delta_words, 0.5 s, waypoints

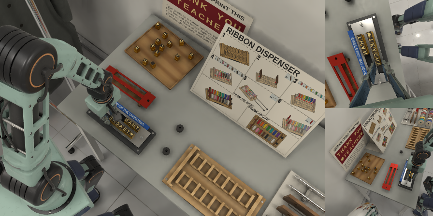R -153 1079 423, 0 100 0, -63 1 -78, 22. Camera 1129, 3 92 39, 100 -3 0

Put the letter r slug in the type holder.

R right 5 up 20 away 10 tipaway 0
